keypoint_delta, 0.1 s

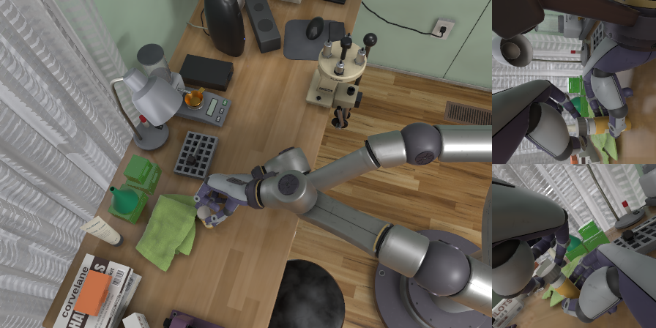R -168 985 296, -51 27 -81, -85 -3 52, 23, tips 17 31 137, 24 70 137, 5 70 138, -11 28 71. L -171 923 290, -66 62 -43, 64 14 -76, 8, tips 17 -28 137, 24 -72 138, 5 -33 88, -11 -28 78. Camera 1025, -7 91 41, 100 7 0

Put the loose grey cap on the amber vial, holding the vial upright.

R500500500487500508512501492t500520494i499491497m500490496r500500500 L500504500495500506505502493t501496499i500505499m500500500r500500500
